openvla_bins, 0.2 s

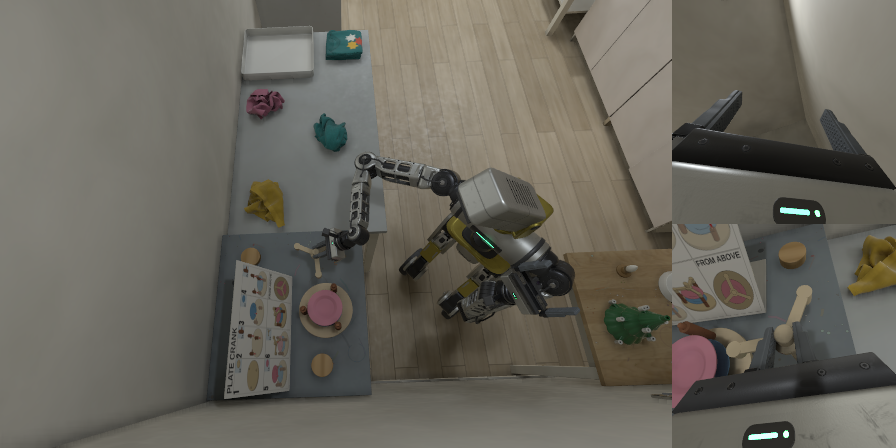R -76 107 1304, -74 33 59, -12 -92 37, 25. L 508 146 781, 32 -25 -91, 49 87 -7, 110. Base. Camera 2233, -3 -37 -93

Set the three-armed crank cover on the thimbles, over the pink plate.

136 145 98 128 120 107 0 128 128 128 128 128 128 255 128 128 128
